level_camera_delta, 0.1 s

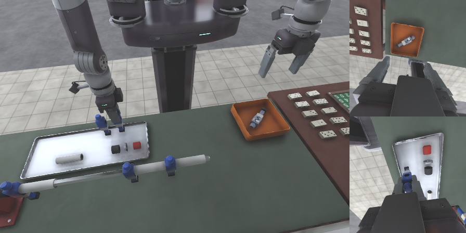R -221 477 388, 0 100 -1, 17 -1 -98, 24. L 320 336 451, 0 100 0, -99 0 -16, 94. Base. Camera 1390, -1 78 63, 100 2 0

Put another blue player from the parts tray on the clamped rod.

R522464496500500500494 L500500500500500500500 B500500500
